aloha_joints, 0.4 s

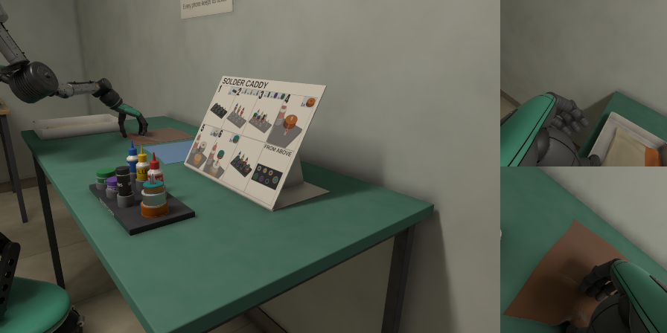R joints 7 25 -10 84 -4 -61 56, 494 -372 15, 4 1 -100, 76 -64 3, 48, tips 14 15 124, 21 78 126, 4 78 125, -12 78 122, -28 81 110. L joints 25 65 -51 110 51 -11 73, 485 144 212, 16 -81 -57, -99 -14 -8, 40, tips 15 -20 124, 21 -74 125, 4 -75 125, -12 -75 122, -28 -76 109. Torso joints 408. Base. Camera -794 -1180 334, 93 22 -30, 24 -97 0
[0.443, 1.136, -0.893, 1.923, 0.890, -0.196, 1.279, 0.42, 0.015, -0.020, 0.124, 0.021, -0.074, 0.125, 0.004, -0.075, 0.125, -0.012, -0.075, 0.122, -0.028, -0.076, 0.109, 0.115, 0.434, -0.166, 1.473, -0.077, -1.057, 0.972, 0.50, 0.014, 0.015, 0.124, 0.021, 0.078, 0.126, 0.004, 0.078, 0.125, -0.012, 0.078, 0.122, -0.028, 0.081, 0.110, 0.408, 0.000, 0.000, 0.000]

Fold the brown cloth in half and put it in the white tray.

[0.442, 1.137, -0.893, 1.923, 0.890, -0.195, 1.279, 0.42, 0.015, -0.019, 0.124, 0.021, -0.074, 0.125, 0.004, -0.075, 0.125, -0.012, -0.075, 0.122, -0.028, -0.077, 0.109, 0.130, 0.434, -0.166, 1.449, -0.074, -1.046, 0.966, 0.00, 0.018, 0.053, 0.113, 0.021, 0.058, 0.121, 0.004, 0.067, 0.123, -0.012, 0.070, 0.122, -0.028, 0.072, 0.110, 0.407, 0.000, 0.000, 0.000]
